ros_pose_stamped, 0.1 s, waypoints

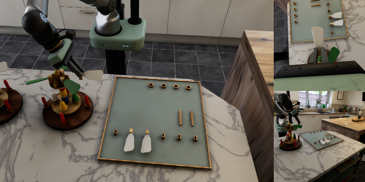R 649 14 1103, 1 50 -87, 100 -3 0, 11. Base. Camera 1302 287 1699, -69 -6 -72, -9 100 0
pose: {position: {x: 0.6488, y: 0.0144, z: 1.1031}, orientation: {x: -0.692, y: -0.674, z: -0.183, w: 0.181}}
gripper: {position: 0.0108}
base: {forward: 0.0000, left: 0.0000, turn_left: 0.000}

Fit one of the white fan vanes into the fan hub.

pose: {position: {x: 0.6462, y: 0.0038, z: 1.1077}, orientation: {x: -0.663, y: -0.703, z: -0.172, w: 0.191}}
gripper: {position: 0.0000}
base: {forward: 0.0000, left: -0.0001, turn_left: 0.000}
